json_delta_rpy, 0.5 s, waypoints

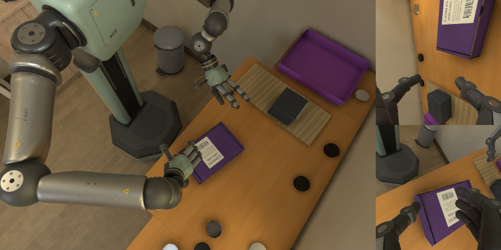R 502 -232 184, -18 64 -75, 56 69 46, 58, tips 0 -39 145, 23 37 147, 0 37 147, -23 37 146. L 541 19 201, 70 -30 -65, -60 24 -76, 57, tips 0 38 145, 23 -102 129, 0 -37 147, -23 -103 129. Base. Camera 609 -392 957, -18 31 -93, 86 51 0

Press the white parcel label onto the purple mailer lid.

{"right": {"position": {"x": -23.7, "y": -56.4, "z": 31.6}, "rotation": {"roll": 0.0, "pitch": 0.3, "yaw": 0.2}, "grip": 0.47, "thumb": {"thumb_x": 0.0, "thumb_y": -1.0, "thumb_z": 0.0}, "index": {"index_x": 0.0, "index_y": 0.7, "index_z": 0.0}, "middle": {"middle_x": 0.0, "middle_y": 0.7, "middle_z": 0.0}, "ring": {"ring_x": 0.0, "ring_y": 0.7, "ring_z": 0.0}}, "left": {"position": {"x": -0.2, "y": -0.2, "z": 0.3}, "rotation": {"roll": -0.1, "pitch": 0.0, "yaw": 0.0}, "grip": 0.47, "thumb": {"thumb_x": 0.0, "thumb_y": 0.9, "thumb_z": 0.0}, "index": {"index_x": 0.0, "index_y": -0.1, "index_z": -0.5}, "middle": {"middle_x": 0.0, "middle_y": -0.3, "middle_z": 0.0}, "ring": {"ring_x": 0.0, "ring_y": -0.1, "ring_z": 0.1}}, "base": {"forward": 0.0, "left": 0.1, "turn_left": 0.0}}
